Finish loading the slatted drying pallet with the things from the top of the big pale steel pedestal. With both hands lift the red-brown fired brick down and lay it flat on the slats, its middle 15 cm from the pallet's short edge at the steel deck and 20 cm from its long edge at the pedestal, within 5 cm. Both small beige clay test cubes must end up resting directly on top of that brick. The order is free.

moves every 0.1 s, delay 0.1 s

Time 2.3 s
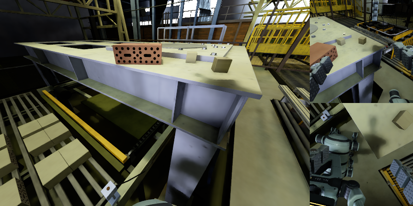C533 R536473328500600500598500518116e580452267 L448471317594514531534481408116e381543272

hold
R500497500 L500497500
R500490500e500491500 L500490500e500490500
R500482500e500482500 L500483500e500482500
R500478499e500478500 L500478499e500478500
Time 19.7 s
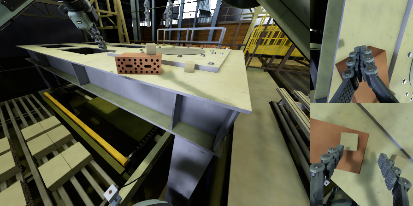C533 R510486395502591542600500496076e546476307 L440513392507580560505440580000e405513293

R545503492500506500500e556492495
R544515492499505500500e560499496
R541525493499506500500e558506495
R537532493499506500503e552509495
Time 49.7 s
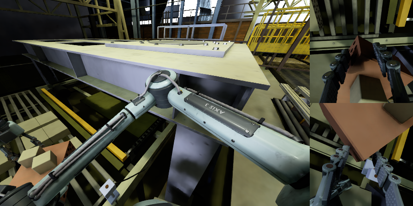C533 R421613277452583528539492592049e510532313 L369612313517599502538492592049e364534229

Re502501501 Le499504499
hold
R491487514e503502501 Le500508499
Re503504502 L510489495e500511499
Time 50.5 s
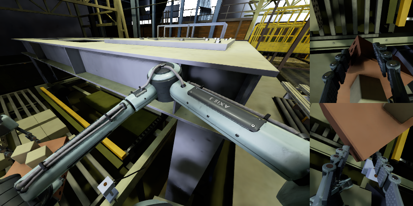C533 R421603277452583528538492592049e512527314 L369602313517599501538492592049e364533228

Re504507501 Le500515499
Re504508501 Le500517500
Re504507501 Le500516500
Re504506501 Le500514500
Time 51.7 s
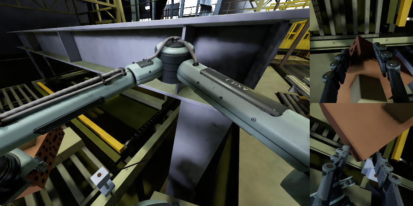C533 R421578277452583528538492592049e515514314 L369577313517599501538492592049e364528228

Re504508499 Le501516504
Re504508499 Le501514504
R491487513e504507499 L510489494e501512504
Re503505499 Le501510504
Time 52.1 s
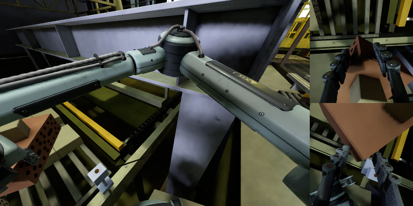C533 R421569277452583528538491592049e516510314 L369568313517599501538492592049e364526230

Re503503499 Le501507504
R491487513 L511489495
Re502501500 Le500503503
hold
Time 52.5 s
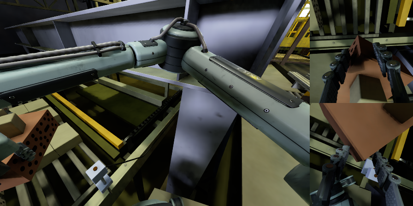C533 R421566278452583528538491592049e517508313 L369565314517599501538492592049e364526230

hold
hold
R491489513503503506500 L509490495
R491492513 L507491496499503496500
R489495514 L505495497
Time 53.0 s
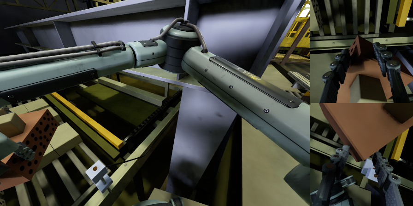C533 R420566278452583528538491592049e517509314 L368565314517599501538492592049e364526231

R488498515 L503499498
R486501516 L501503499
R485504517503503506500 L500506500499502496500
R484507518 L499508501
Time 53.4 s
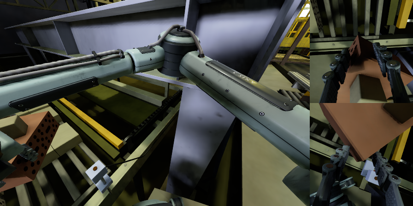C533 R418571279452583528538491592049e515512314 L366570315517598501537492592049e364527231

R483508519503502506500 L498510501
R483508519 L498510501499502496500
R482507519 L498510501
R482508520 L498510502499502496500
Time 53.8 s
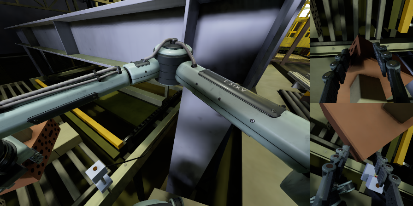C533 R414580283452583527537492593049e513518314 L361579318517598501536492593049e365529233

R482508520503502506500 L498511502
R482508520 L498511502499502496500
R482507519e494507497 L498510501
R482507519503502506500 L499510501499502496500
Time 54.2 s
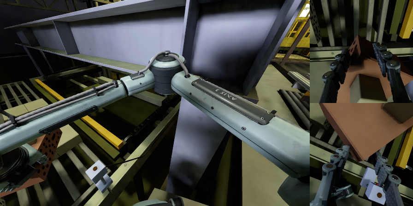C533 R409590286451583526536492593049e510523313 L356588320517598502535492593049e365531237

R482507520 L499510502499501496500
R483507520504502506500 L499510502
R483508519 L500511502
R484509517503502505500 L501512501499502496500
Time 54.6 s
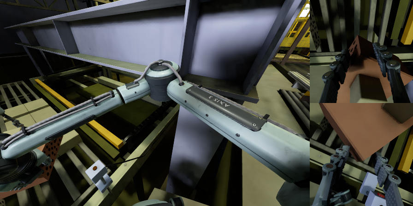C533 R405598289451583526535492593049e508528312 L351597323517598502534492594049e366533241

R486509516 L503512499e502503507
R488509514 L506512498e501502508
R489510513e498517498 L507513498
R490511512e503527500 L508514497
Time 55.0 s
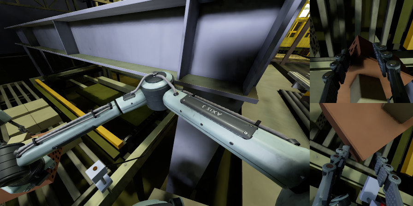C533 R402608290451584525534492594049e506535311 L349608324517599502534492594049e367535243

R492511512e504529500 L510514496
R493513511e505530499 L511516496
R492511511e504524498 L510514496
R492511511e503524496 L511514496
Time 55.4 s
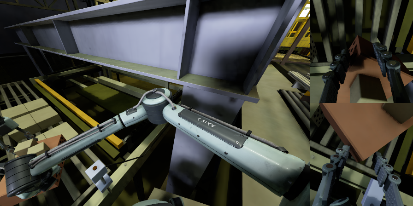C533 R402619290451583525534492594049e507548310 L349619324517599502534492594049e368539245

R492513511e504527495 L511515496
R492512511e504524495 L511516496
R491512511e504524494 L511515496
R491511511504502506500e505525493 L511515495
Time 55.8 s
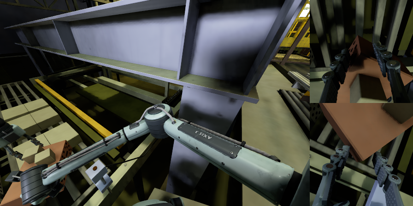C533 R402630290451584525535492593049e509560307 L349630324517599503534492594049e369543247

R491511510 L511516495
R491511510 L512516495
R491512511e503518492 L512516495
R491511511503502506500e506524490 L512516496497503495500
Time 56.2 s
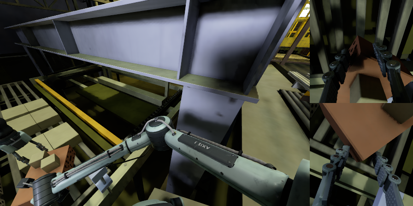C533 R402641290451583526535492593049e510569303 L349641324517599503534491594049e371547250

R490511511 L512516496
R490511510 L512516495
R489510510e501517488 L511516494
R490509510e502521486 L512515495
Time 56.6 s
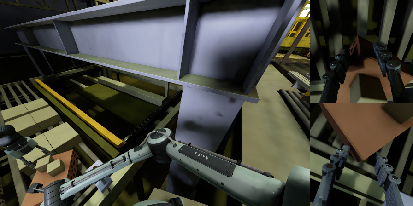C533 R403652290451583525535492593049e511578298 L349652324517599502535492593049e374554255

R490507510 L512513495
R489503510 L512509495
R489499510 L512505495
R489494510 L512500495
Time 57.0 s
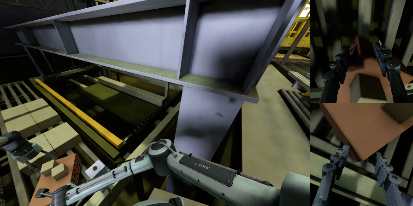C533 R403661289451583525535492593049e511583294 L350661324517599502535492593049e377559258

R489491510 L512497495
L511494495
hold
hold
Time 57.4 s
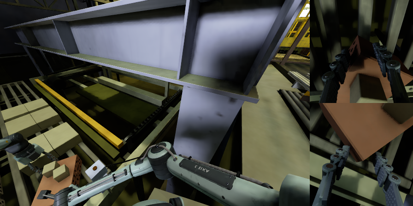C533 R403663289451583526535492593049e511583293 L350663324517599502535492593049e378560259

R488488511 L511493495
R489490511 L511495495
R489493510 L511499495
R489495510 L511501495
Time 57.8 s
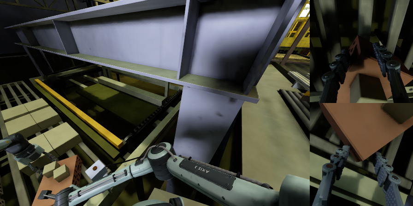C533 R403665290451583526535492593049e511584292 L350664324517599502535492593049e379561260

R490496510503502504500 L511501494498502496500
R491495510503501503526 L511500494498502497526
R492496509502501503500 L509502494
R494499507502501502500e500505495 L507504495499502497500
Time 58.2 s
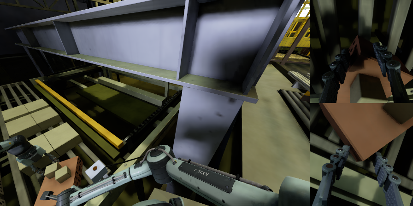C533 R402667290451584525535492593053e510585291 L349666324516599502535492593049e380563261

R498501504501501501500e502507495 L504503497500501498500
R502503498500501501500e505508496 L501501500500500499500
R505503496500500500500e505507499 L497498503501500501500
R503500497 L495497503
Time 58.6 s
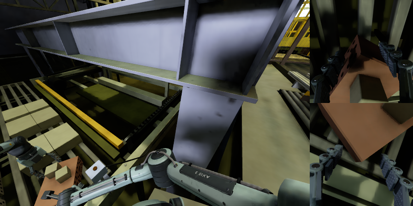C533 R403668290452584525535492593076e511588290 L349666324516599503535491593075e379563260

R502500499 L497499502500500500500
hold
L500499500
hold
R500498500 L500498500
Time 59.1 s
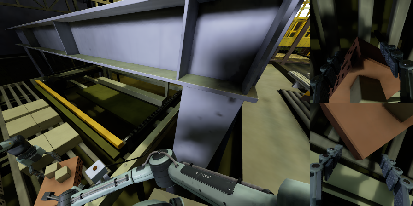C533 R403668290452584526535492593076e512588290 L349666325516599503535491593075e380563261

R501493499 L500493500
R501486499 L498486501
R502475499 L497474502
R502465499500500500503 L497465502500500500503
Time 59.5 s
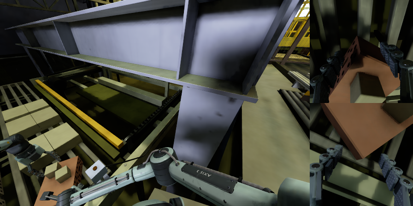C533 R404663289451584526535492593076e513586293 L348661325516599504535491593075e377558259

R501459501500500500503e502484517 L498459501
R499458504500500499504e500481516 L500458500500500499505
R497457505e498481514 L501457500
R497457506500500500507e498481513 L501457499500500500507
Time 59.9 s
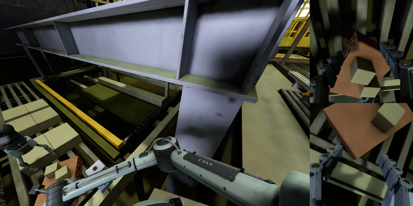C533 R404645290452584525535492593076e514579300 L348643325516599504535491593075e370548252

R496457506e498481512 L501457498
R496458507500500500506 L502458499499500499509
R496459506 L502460499499500499500
R497462505500500500504 L501462499
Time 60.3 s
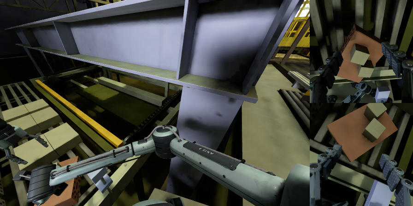C533 R402626293451584525535492593084e513571305 L348624325516599504535491593084e367540245

R498472504 L501472499
R498483503 L501483500
R499492501 L501492501
hold
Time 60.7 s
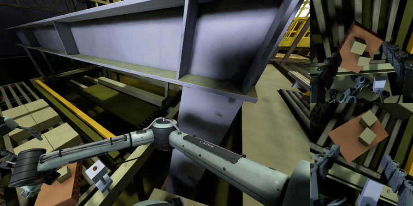C533 R402615295452584525535492593085e512567306 L349613325516599504534491593084e366537243

hold
hold
L500500500
hold
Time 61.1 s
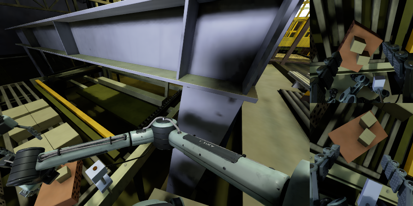C533 R402615294451584525535492593085e512568306 L349613325516599503534491593084e366537244

hold
hold
hold
hold
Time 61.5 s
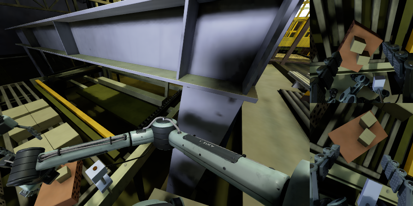C533 R402615294451584525535492593085e512568306 L349613325516599503534491593084e366537244

hold
hold
hold
hold
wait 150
done
